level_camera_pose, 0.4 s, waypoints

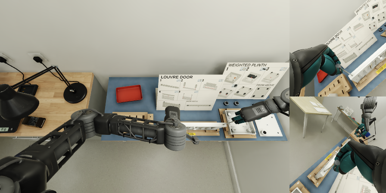R 480 639 141, 0 100 1, -97 0 -26, 15, tips 15 31 123, 22 61 125, 6 60 125, -10 43 56. L 133 628 144, 0 100 0, -19 0 -98, 14, tips 15 -31 126, 20 -61 126, 3 -60 126, -10 -43 56. Base. Head 16 67. Camera 1732, 0 92 39, 100 0 0
R620660285500600501403500474015t500500500i500500500m500500500r500500500 L533657286500600500481500402014t500500500i500500500m500500500r500500500 B500500500 E500500

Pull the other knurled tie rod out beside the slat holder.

R620651285500600501400500500000t501511498i499495500m497499500 L527650291500600500464500407000t500487497i500506498m501505498
